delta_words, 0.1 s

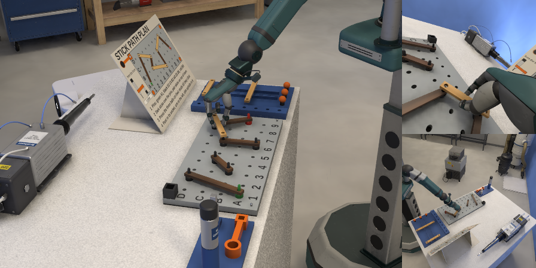R 25 807 1507, 2 98 -22, -98 -2 -20, 5, tips 16 32 124, 16 60 126, 6 45 63. Base. Camera 1774, -2 49 87, 100 4 0

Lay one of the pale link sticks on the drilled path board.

R right 1 down 5 tipaway 0 close 5t501510497i501489497m500500500 B500500500
